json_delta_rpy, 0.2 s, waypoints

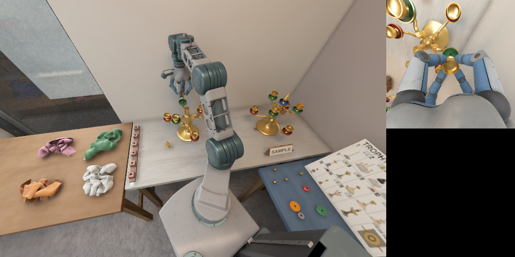R 612 -190 1061, -2 1 -100, 74 -67 -2, 32, tips 0 -26 157, 27 0 157, 0 25 157, -26 0 157. Base. Head -33 51. Camera 4 122 1549, 53 -34 -77, -54 -84 0

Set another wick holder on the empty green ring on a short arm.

{"arm": {"position": {"x": 0.1, "y": 0.0, "z": -7.1}, "grip": 0.11, "thumb": {"thumb_x": 0.0, "thumb_y": 11.9, "thumb_z": -5.1}, "index": {"index_x": -18.8, "index_y": 0.0, "index_z": -8.3}, "middle": {"middle_x": 0.0, "middle_y": -19.0, "middle_z": -9.3}, "ring": {"ring_x": 17.1, "ring_y": 0.0, "ring_z": -7.3}}, "base": {"forward": 0.3, "left": 0.0, "turn_left": 0.0}, "head": {"pan": 0.1, "tilt": 0.0}}
